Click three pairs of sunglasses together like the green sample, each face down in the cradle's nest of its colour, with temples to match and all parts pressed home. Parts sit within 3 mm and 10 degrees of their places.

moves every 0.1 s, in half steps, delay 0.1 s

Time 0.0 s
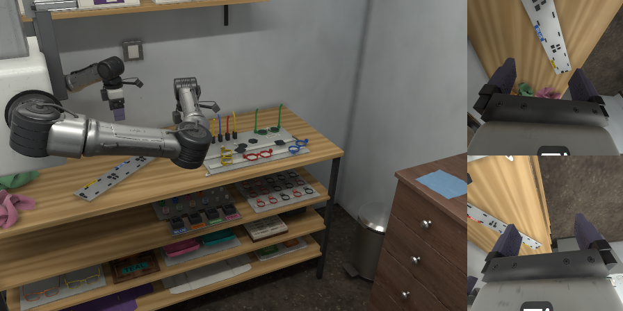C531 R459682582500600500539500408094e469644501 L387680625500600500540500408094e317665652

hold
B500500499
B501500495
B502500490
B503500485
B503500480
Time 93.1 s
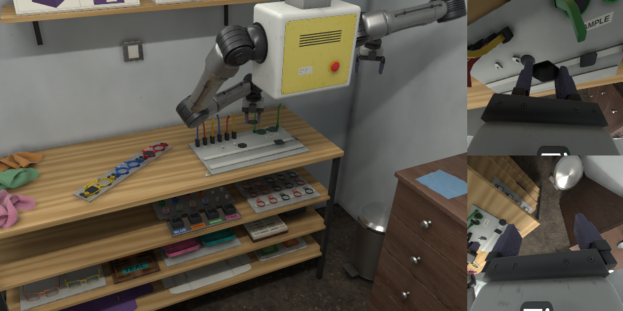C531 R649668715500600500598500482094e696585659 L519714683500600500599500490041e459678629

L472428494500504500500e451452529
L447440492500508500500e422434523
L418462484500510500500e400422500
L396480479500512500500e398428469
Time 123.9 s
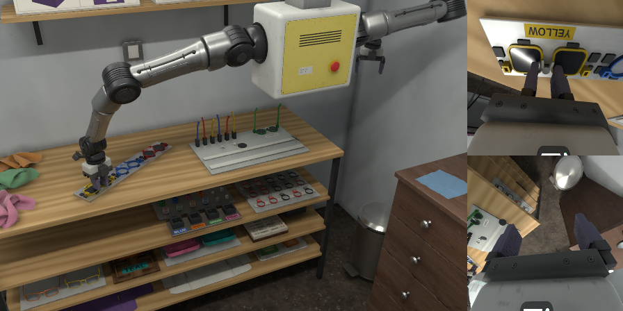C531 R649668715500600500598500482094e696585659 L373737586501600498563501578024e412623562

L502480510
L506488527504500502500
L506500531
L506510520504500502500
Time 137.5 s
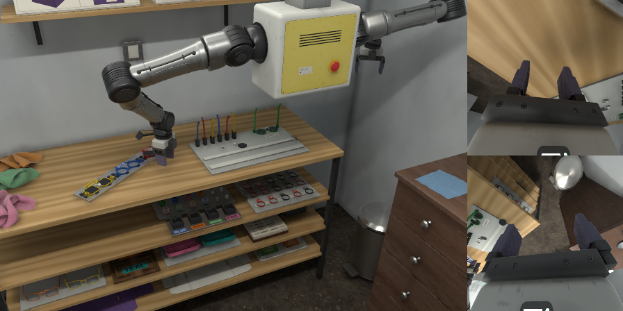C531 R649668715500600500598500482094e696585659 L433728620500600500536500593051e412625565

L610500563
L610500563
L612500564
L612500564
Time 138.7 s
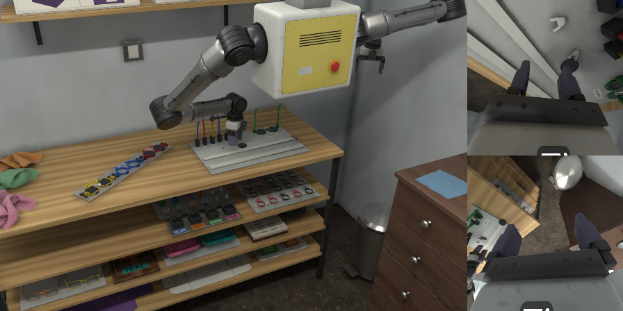C531 R649668715500600500598500482094e696585659 L502728661500600500535500594051e438671611

L507514553
L497518532
L496516514
L498510504
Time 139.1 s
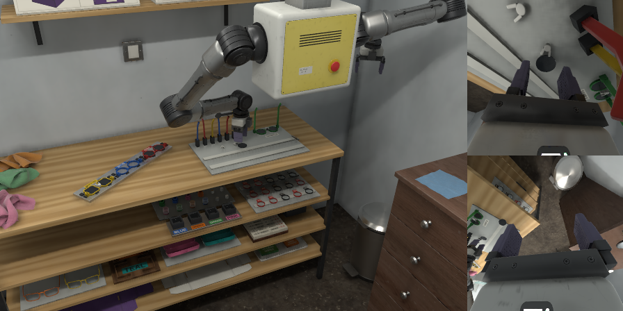C531 R649668715500600500598500482094e696585659 L506731672500600500535500594051e444673620

hold
hold
hold
hold
L505510498
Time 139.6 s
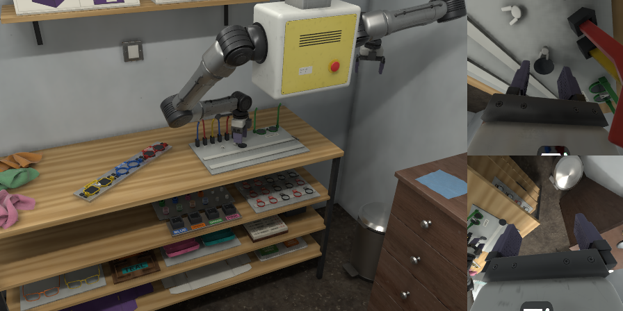C531 R649668715500600500598500482094e696585659 L506732672500600500535500594051e445674620

L508520497
L503526497
L496528500
L489526504
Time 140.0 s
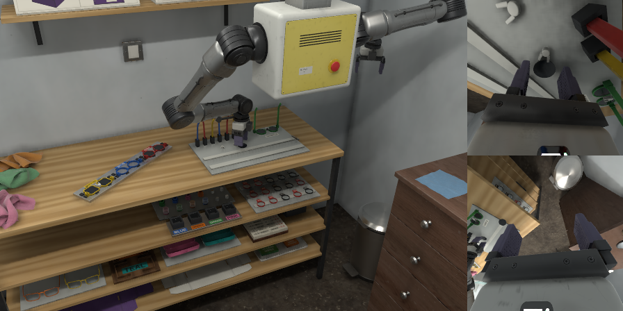C531 R649668715500600500598500482094e696585659 L506736672500600500535500594051e446675619

L489520504
L494510504
hold
hold
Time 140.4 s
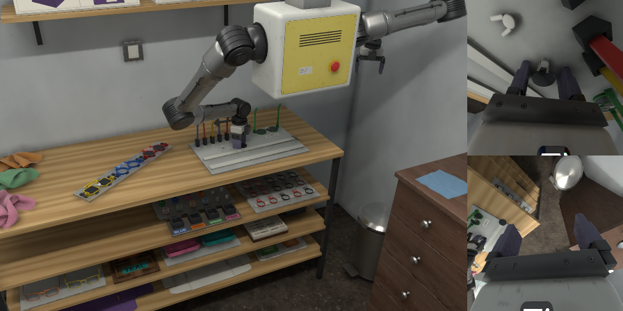C531 R649668715500600500598500482094e696585659 L505740673500600500535500594051e446675618

L500500500500500500495
hold
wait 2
L500500500500500500495
hold
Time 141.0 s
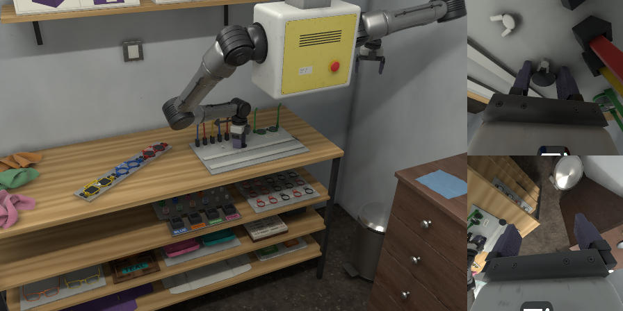C531 R649668715500600500598500482094e696585659 L505740673500600500535500594046e446675619

L500500500500500500495
hold
L500500500500500500495
hold
hold
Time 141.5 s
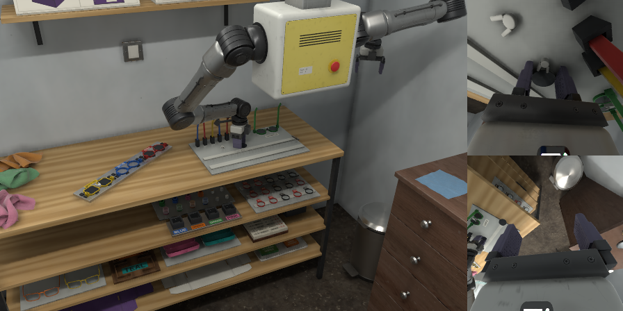C531 R649668715500600500598500482094e696585659 L505740673500600500535500594040e446675618

hold
L503492499
L503482497
L500466491500496500500e487488501
L492454483500492500500e477484492
L468454469500486500500e463480471
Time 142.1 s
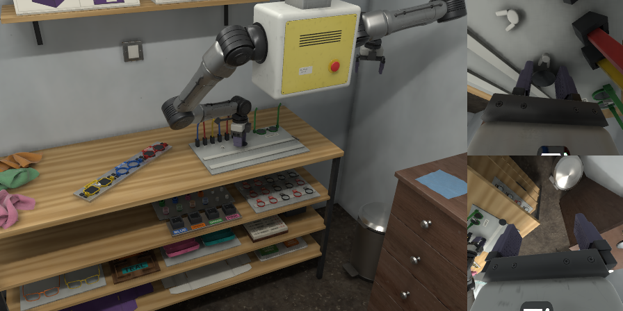C531 R649668715500600500598500482094e696585659 L505736672500600500534500594040e445674618

L443462456500478500500e449476447
L414480443500470500500e438468423
L394494439500466500500e433458408
L386500436498464499500e435450402
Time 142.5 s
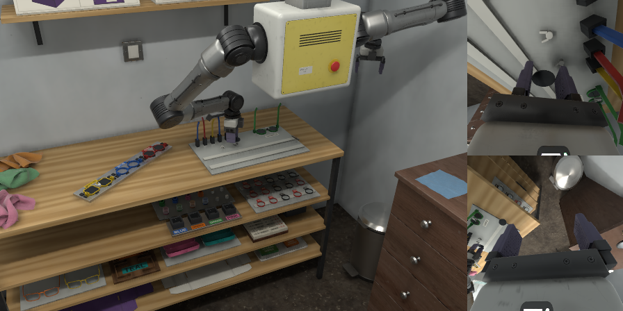C531 R649668715500600500598500482094e696585659 L494728663500600501519499598040e435669608

L386500436498462499500e443442406
L386500436500462500500e448436408
L385500437499462502500e455430413
L386500436499464502500e462428421
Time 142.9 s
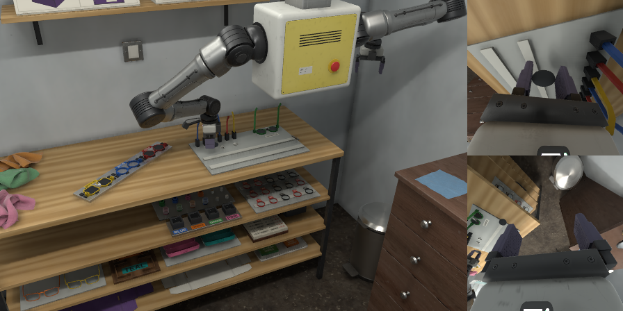C531 R649668715500600500598500482094e696585659 L470728650500600500492500600040e422657588

L388500436500464500500e466424427
L386502436500464500500e472422433
L385500437500464500500
L385500437500462500500
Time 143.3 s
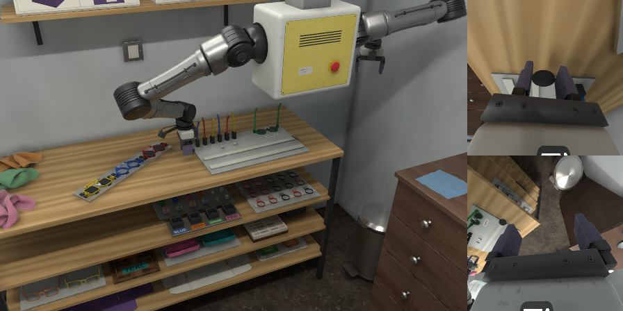C531 R649668715500600500598500482094e696585659 L446728636500600500466500594040e415641572

L388500436500462500500
L386500436502464501500
L386500436500464500500
L385500437500462500500
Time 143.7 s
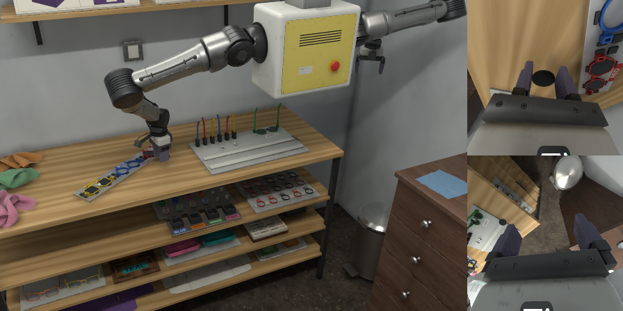C531 R649668715500600500598500482094e696585659 L422728622500600500442500581040e413627563

L388500441499462502500
L393500449499466502500
L400500463500472500500
L417504490500478500500
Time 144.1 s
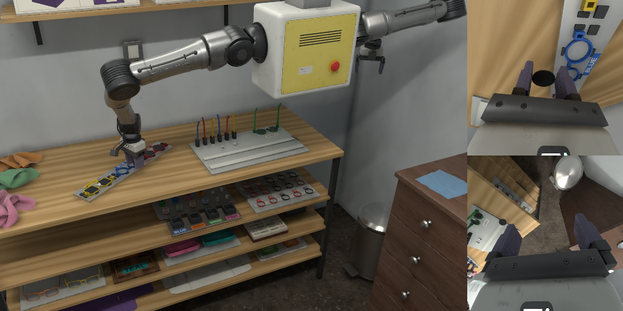C531 R649668715500600500598500482094e696585659 L399728610500600500422500563040e412619559

L438510512500484500500
L466520524
L483526523
L494522515
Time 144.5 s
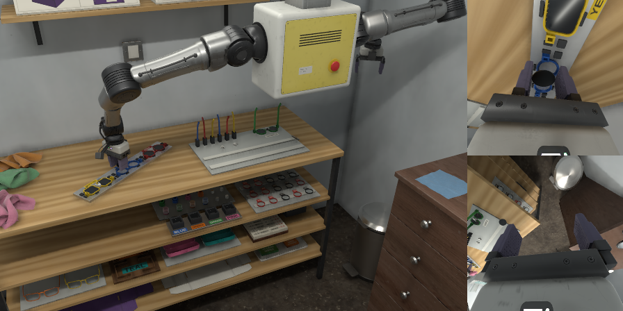C531 R649668715500600500598500482094e696585659 L385730610501600500415501553040e412624562

L498516506
hold
hold
hold
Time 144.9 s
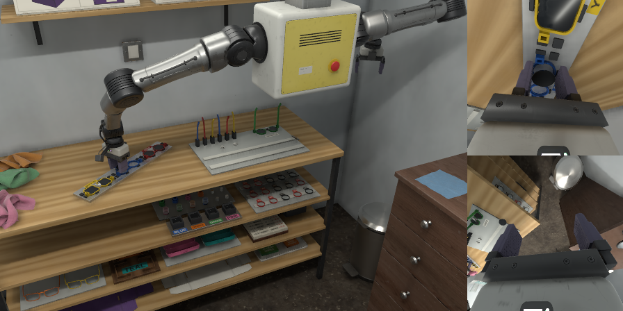C531 R649668715500600500598500482094e696585659 L384734612500600500415500553040e413629564

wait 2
L500508500499500502500
L500514500497502503500
L501518498
L500514500
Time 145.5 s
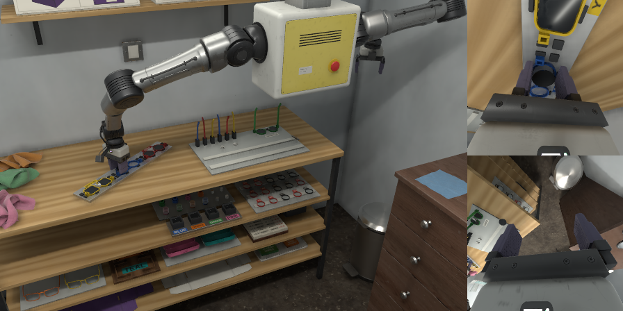C531 R649668715500600500598500482094e696585659 L384735612499600499415500553040e413630564

L500508500
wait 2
L500500500500500500510
L500500500500500500506
hold
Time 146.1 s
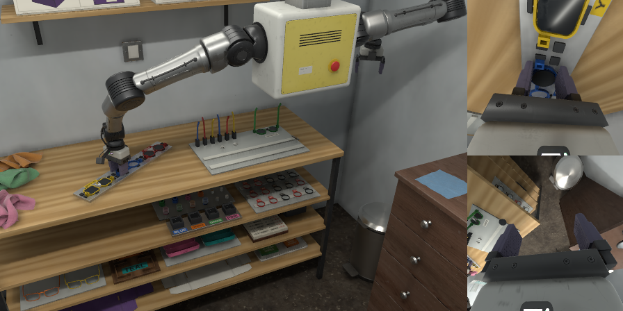C531 R649668715500600500598500482094e696585659 L384737612499600499416500554040e413631565

hold
hold
hold
L502498501
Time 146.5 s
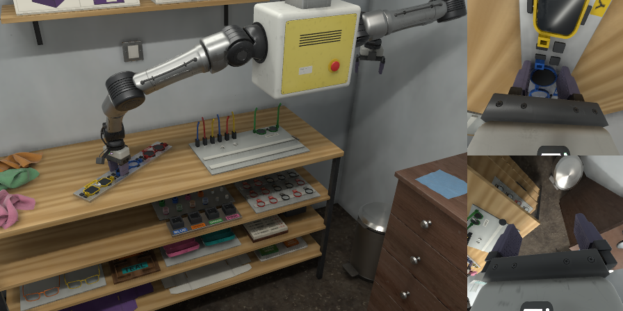C531 R649668715500600500598500482094e696585659 L384737612499600499416500554046e413631565

L510494502505500498500
L522488505509500495500
L538490508515500491500
L547496512518500488500
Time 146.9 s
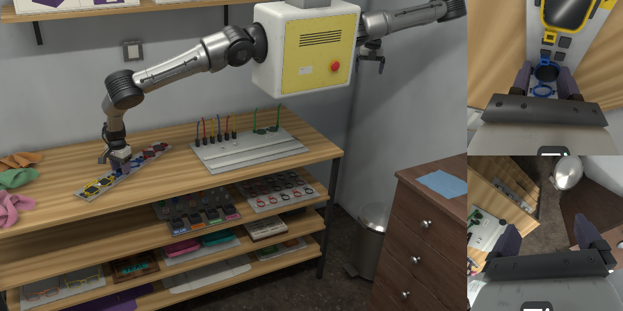C531 R649668715500600500598500482094e696585659 L387735613501600503416500554046e413630564

L537506510513500490500
L521512507507500494500
L509512504503500497500
hold
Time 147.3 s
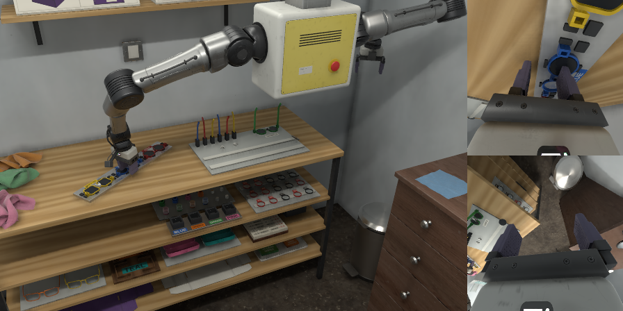C531 R649668715500600500598500482094e696585659 L394737615507599511416500554046e413628562

L503504499
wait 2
L503510499
L503516499
L503522499
L505528498e502518512
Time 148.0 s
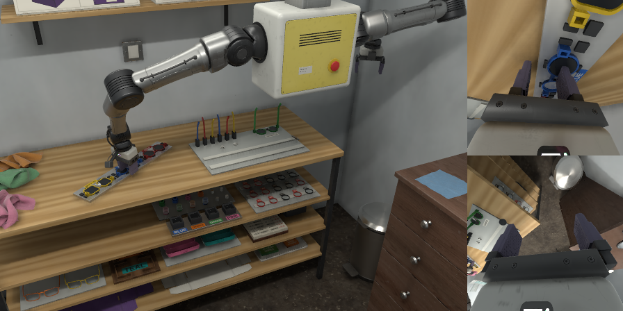C531 R649668715500600500598500482094e696585659 L393737615506599512415499553046e414629562

hold
L504524500
L504514500
L504504500
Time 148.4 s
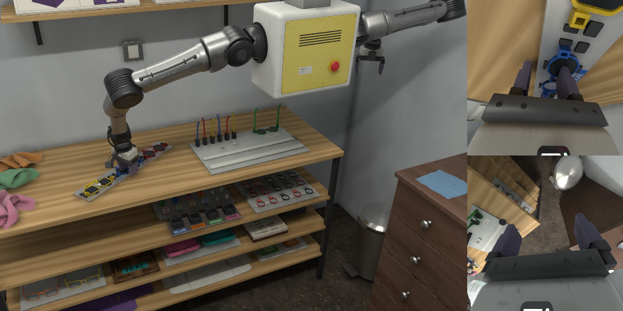C531 R649669715500600500598500482094e696585659 L393737615505599512415498553046e413628562

L504502500
hold
hold
L503494499501500498495
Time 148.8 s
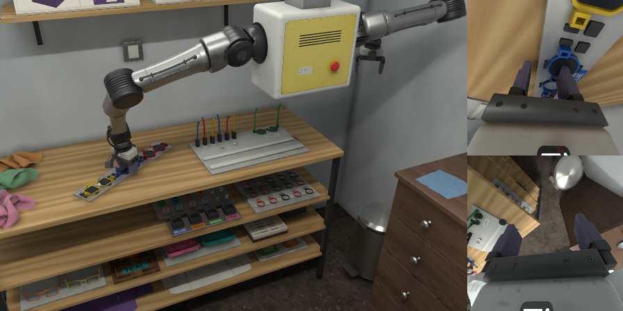C531 R649668715500600500598500482094e696585659 L394737615506599512416499554046e413628562

L504486500
L513472506500504500500
L529462513499508502500
L557464525499512502500
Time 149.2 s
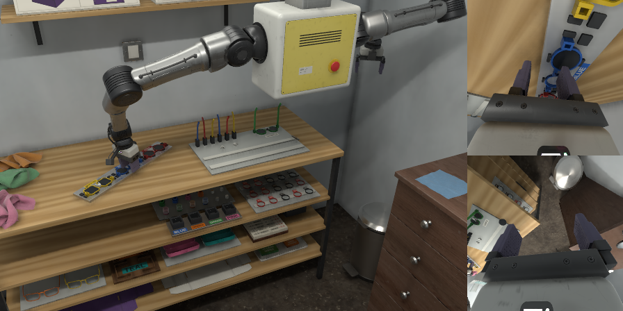C531 R649668715500600500598500482094e696585659 L396733616507599512417499555046e413626562

L581474535498518504500
L603486544497524503495
L614496549498526504500
L617500551498528504495
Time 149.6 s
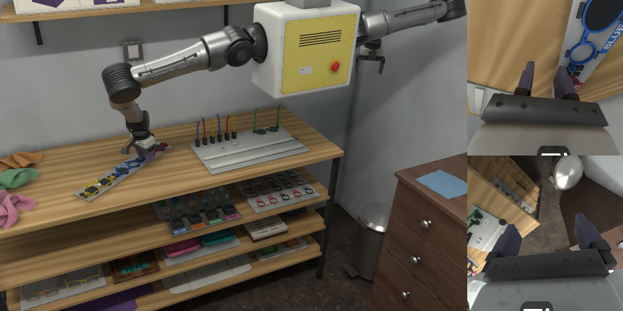C531 R649668715500600500598500482094e696585659 L414728623506599509425498566036e412623561

L616500550498528506500
L615500552496528505500
L617502551497528503500e514568543
L619502552497528503500e517572551
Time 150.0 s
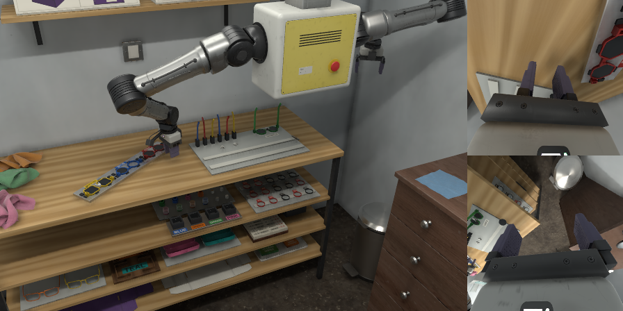C531 R649668715500600500598500482094e696585659 L438728634504600506440497580031e414634566

L617500551498528504500e524576556
L617500551497528503497e532580562
L616502548497526503500e539580571
L617502551497528503500e545578578
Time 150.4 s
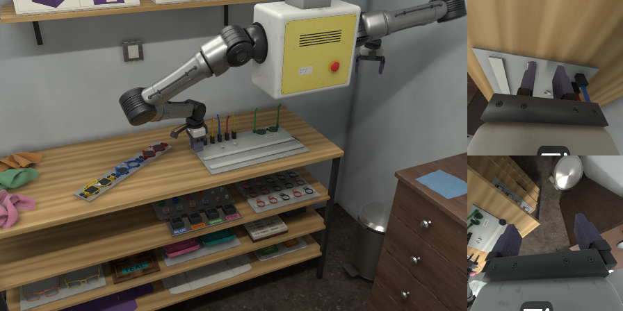C531 R649668715500600500598500482094e696585659 L463728645502600503458498591031e419650578

L612500553497528503500e551574583
L594500560497524503500e550560585
L570502565497520503500e545544583
L537508562497512501500
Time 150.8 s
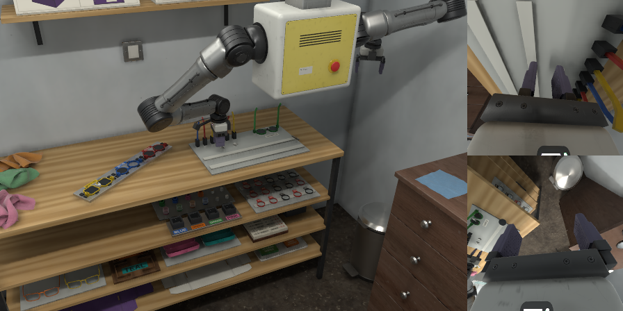C531 R649668715500600500598500482094e696585659 L485728657500600501476499597028e429665595

L513514551500506500500
L500516530500504500500
L498516514
hold
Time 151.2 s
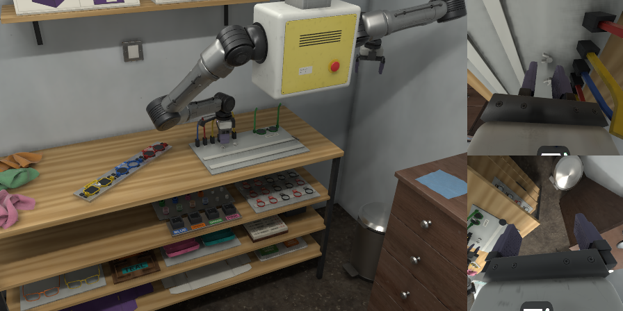C531 R649668715500600500598500482094e696585659 L488731666500600500481500598028e435669605

hold
L498500499
hold
hold
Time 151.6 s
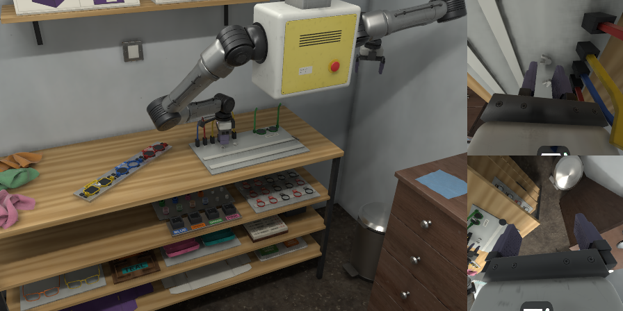C531 R649668715500600500598500482094e696585659 L487732666500600500481500598028e435670606

hold
L500516500
L498530499
L500536500
L500532500
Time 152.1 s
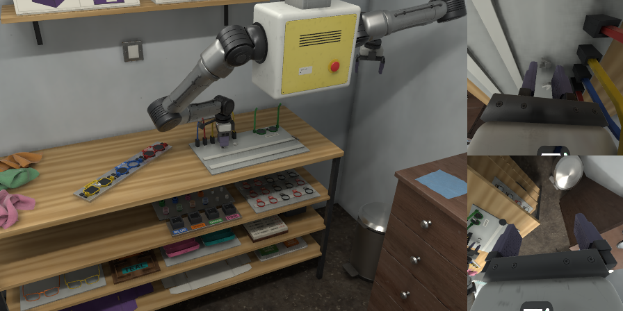C531 R649668715500600500598500482094e696585659 L487735666500600500481500598028e436671605

L499520502
hold
hold
hold
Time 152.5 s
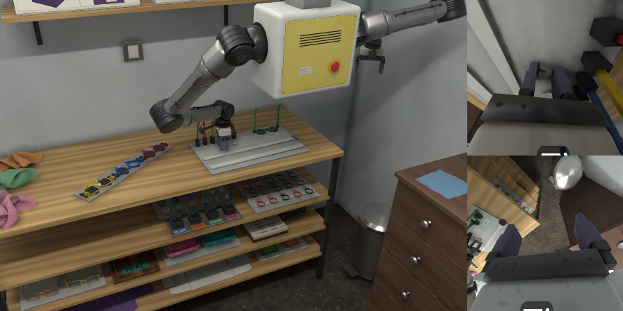C531 R649668715500600500598500482094e696585659 L487739666500600500481500598028e437672605

L500500500500500500495
hold
hold
L500500500500500500495
hold
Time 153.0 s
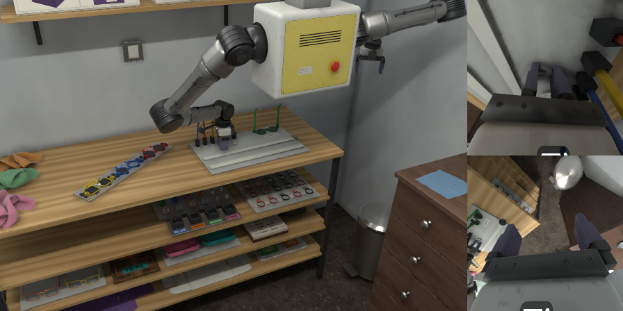C531 R649668715500600500598500482094e696585659 L487739666500600500481500598021e437672605

L500500500500500500495
hold
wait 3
L500492500
L501482498
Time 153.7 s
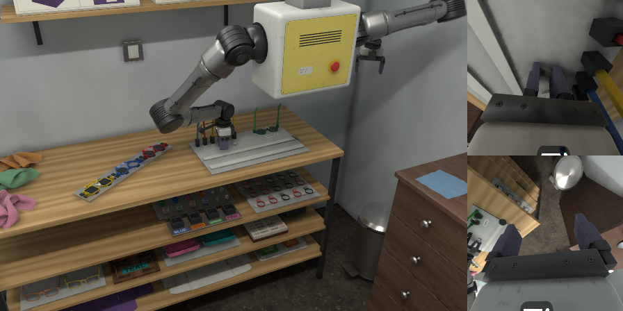C531 R649668715500600500598500482094e696585659 L487739666500600500481500598020e437672605

L501466492e486488498
L505454483e481484494
L501456468500510500500e477480483
L494464454500524500500e470474474
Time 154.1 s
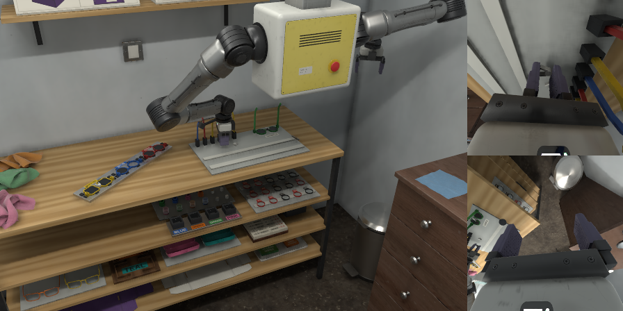C531 R649668715500600500598500482094e696585659 L488731664500600500481500598020e435670605

L473480451500540500500
L456494457498552499500
L440500467498560499500
L434500476500564500500
